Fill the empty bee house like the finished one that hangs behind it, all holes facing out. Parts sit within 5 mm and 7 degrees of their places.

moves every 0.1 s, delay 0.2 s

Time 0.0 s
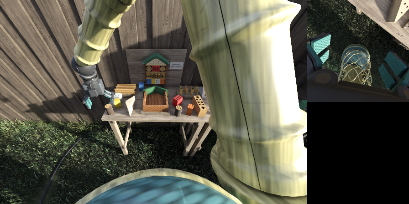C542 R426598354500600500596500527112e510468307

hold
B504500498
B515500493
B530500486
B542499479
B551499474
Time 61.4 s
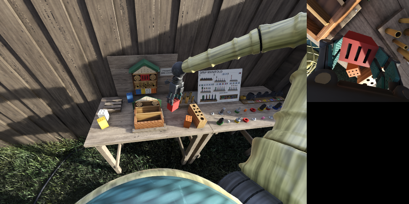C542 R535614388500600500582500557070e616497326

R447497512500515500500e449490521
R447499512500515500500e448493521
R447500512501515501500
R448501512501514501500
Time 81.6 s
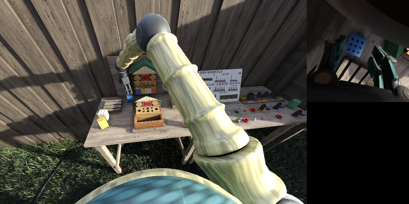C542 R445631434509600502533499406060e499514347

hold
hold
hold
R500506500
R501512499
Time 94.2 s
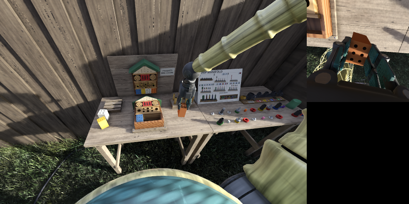C542 R545611365501600500600499493040e600468301

R444502504500492501500e466503524
R446503504500492501500e466504522
R459506503500494501500e472505519
R474510501500496501500e481506515
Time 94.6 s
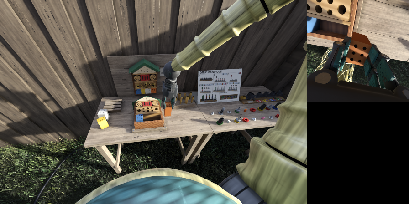C542 R521611367502600500600499506040e584468312

R488507500
R497503500500499501500
hold
hold
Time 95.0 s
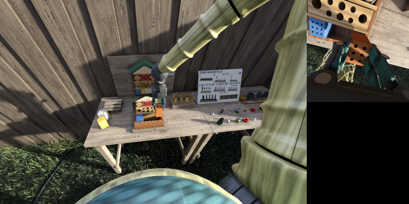C542 R508614367501600500599499512040e575470318

R499504500
R499509500501500499500
R500513499
R500515499
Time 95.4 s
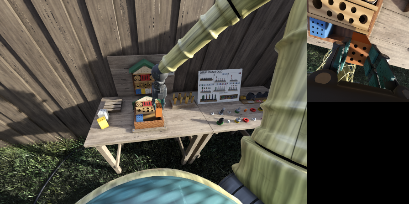C542 R508615368500600500599500513040e573470319

R500516500
R500518500
R501523500e488509514
R500528500e485512517
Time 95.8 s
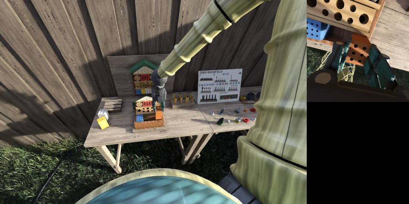C542 R508621367501600500599499512040e570471322

R501528500e484512517
R501525500e484510514
R500518499e488508510
R500511499
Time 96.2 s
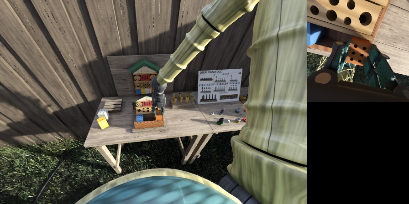C542 R508633367501600500599499513040e564476328

R500504500
hold
hold
hold
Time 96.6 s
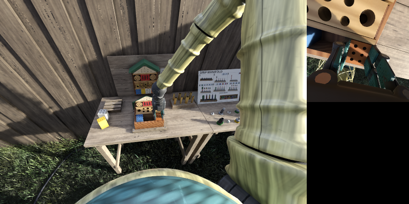C542 R508638367501600500599499512040e560478332

R500500500500500500510
R500500500500500500508
hold
hold
R500499499
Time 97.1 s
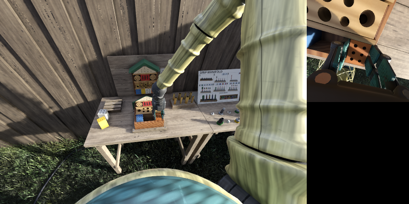C542 R508638368501600500599499512048e560478332

hold
hold
hold
R500490500
R497481500
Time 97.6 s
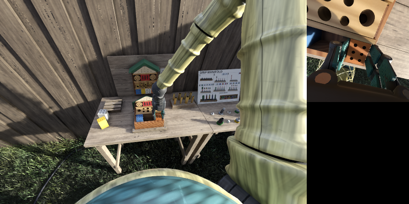C542 R509638367501600500599499512048e560478331

R481480502500501500500
R464486504500502500503
R452493506e471504506
R447498506500501500504e467508510
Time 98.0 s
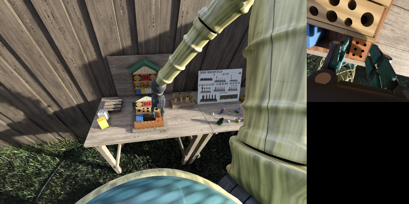C542 R505632368501600501599499512048e561476329

R447500505499502500500e464510510
R447500505e463510509
R446501505500501501500e464511508
R445501506501501501505e464512507
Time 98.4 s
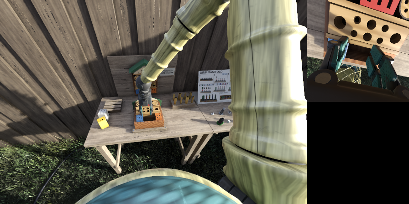C542 R481630371502600499600498509053e543479333

R447500506500501500500
R447500505500502501500
R447500506
R446500505500501501504e466516504
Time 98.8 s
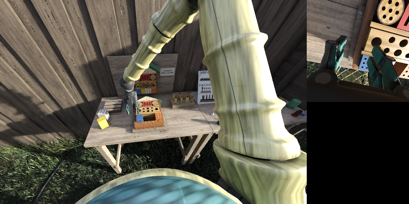C542 R460630373502600499600498508058e531484335

R447500506500502501500e467518504
R448501506e466519503
R447500505501501501500e465519502
R447500505501501500504e465520501
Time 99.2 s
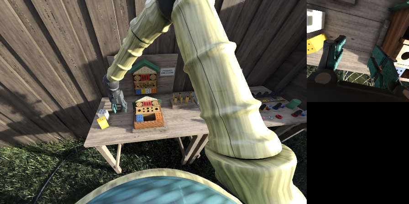C542 R437630376501600499600499505062e515490336

R447501505500501500500
R450502506500502501500
R462504504
R475506502
